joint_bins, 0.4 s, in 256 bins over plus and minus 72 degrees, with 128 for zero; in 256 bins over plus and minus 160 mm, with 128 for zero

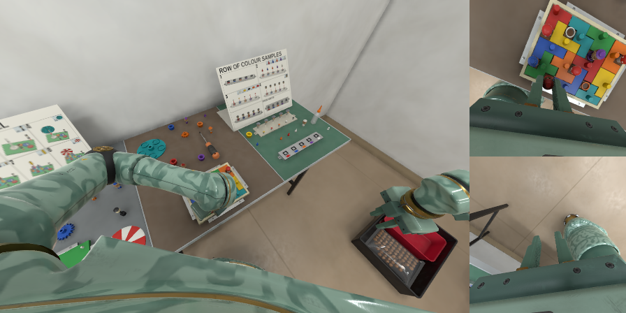R joints 94 81 -118 118 -126 75 -80, 347 -400 79, 0 0 -100, -99 -16 0, 26. L joints 58 30 -91 129 100 -141 26, 297 130 67, 15 23 -96, 82 -57 -1, 18. Torso joints 356. Base. Camera 132 14 584, 59 11 -80, 19 -98 0

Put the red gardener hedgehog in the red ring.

128 128 128 128 128 128 128 61 126 128 129 125 125 129 125 0 128 128 128 128
